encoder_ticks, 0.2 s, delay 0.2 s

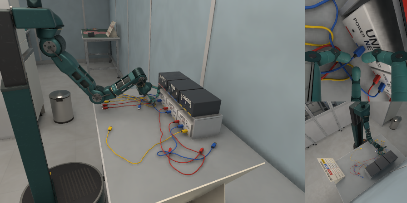R joints 25 30 95 40 -108 53, 618 -149 38, 67 -14 -73, 17 -92 34, 26, tips 0 -21 137, 18 10 136, -19 11 136. Torso joints 574. Base. Camera -51 -1184 596, 48 77 -42, 86 -52 3
2328,2390,3126,2500,816,2651,26,0,-21,137,18,10,136,-19,11,136,574,0,0,2048

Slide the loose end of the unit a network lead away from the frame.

2415,2357,3352,2689,737,2763,27,0,-21,137,19,11,137,-19,11,137,574,0,0,2048
